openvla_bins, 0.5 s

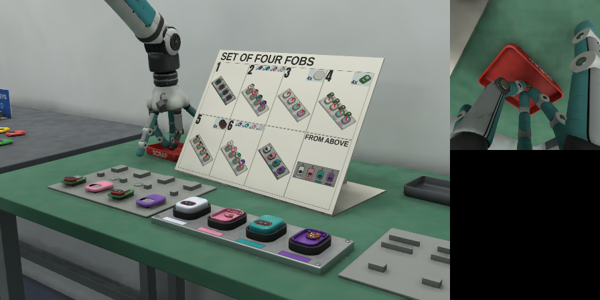R -135 -19 1329, 6 95 31, -56 -23 80, 6, tips 0 -11 146, 102 -34 138, 8 11 147, -6 7 146, -101 -33 138. Base. Camera 1138, -1 -97 -24

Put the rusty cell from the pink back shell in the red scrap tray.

129 134 129 128 128 128 0 128 128 128 128 128 128 128 128 128 128 128 128 128 128 128 128 128 128
